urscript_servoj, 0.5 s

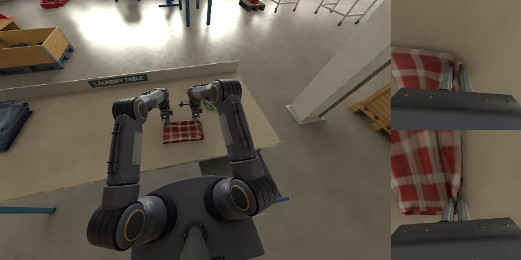R joints -9 70 -9 61 -10 62 -71, 574 -123 835, -18 2 -98, 98 -11 -18, 7. L joints -15 78 -10 48 -9 69 101, 597 65 835, -17 1 -98, 98 -11 -17, 12. Torso joints 570. Base. Head -12 57. Camera 42 -14 1570, 53 -11 -84, -20 -98 0
servoj([-0.1651, 1.2228, -0.1634, 1.0644, -0.1703, 1.0803, -1.2422]) # right
rq_move(239) # right
servoj([-0.2570, 1.3570, -0.1738, 0.8435, -0.1555, 1.1964, 1.7644]) # left
rq_move(227) # left
set_torso([0.570])
set_base([0.000, 0.000, 0.0000])
set_head([-0.2022, 1.0018])

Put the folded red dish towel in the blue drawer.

servoj([-0.1893, 1.1521, -0.1687, 1.1417, -0.1796, 1.0608, -1.2259]) # right
rq_move(246) # right
servoj([-0.2783, 1.2876, -0.1785, 0.9213, -0.1565, 1.1840, 1.7740]) # left
rq_move(235) # left
